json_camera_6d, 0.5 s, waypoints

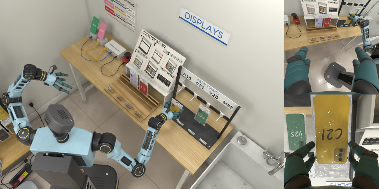R 230 89 1605, 67 -42 61, -71 -58 39, 80, tips 19 -48 131, 19 49 131, -19 48 131, -19 -48 131. L -463 -68 1446, 72 26 65, 40 61 -69, 112, tips 19 66 131, 19 -66 131, -19 -66 131, -19 66 131. Base. Camera 1587, 1 -56 -83
{"right": {"position": [0.230, 0.089, 1.605], "rotation": [-0.191, 0.697, 0.691, -0.713, -0.583, 0.390], "gripper": 0.080, "thumb": [0.019, -0.048, 0.131], "index": [0.019, 0.049, 0.131], "middle": [-0.019, 0.048, 0.131], "ring": [-0.019, -0.048, 0.131]}, "left": {"position": [-0.463, -0.068, 1.446], "rotation": [0.568, -0.752, -0.334, 0.401, 0.607, -0.686], "gripper": 0.112, "thumb": [0.019, 0.066, 0.131], "index": [0.019, -0.066, 0.131], "middle": [-0.019, -0.066, 0.131], "ring": [-0.019, 0.066, 0.131]}, "base": [0.000, 0.000, 0.000]}

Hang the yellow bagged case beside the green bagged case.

{"right": {"position": [0.300, 0.091, 1.601], "rotation": [-0.188, 0.696, 0.693, -0.707, -0.586, 0.396], "gripper": 0.066, "thumb": [0.019, -0.036, 0.131], "index": [0.019, 0.029, 0.131], "middle": [-0.019, 0.030, 0.131], "ring": [-0.019, -0.031, 0.132]}, "left": {"position": [-0.462, -0.069, 1.446], "rotation": [0.568, -0.752, -0.333, 0.402, 0.607, -0.685], "gripper": 0.112, "thumb": [0.019, 0.066, 0.131], "index": [0.019, -0.066, 0.131], "middle": [-0.019, -0.066, 0.131], "ring": [-0.019, 0.066, 0.131]}, "base": [0.000, 0.000, 0.000]}
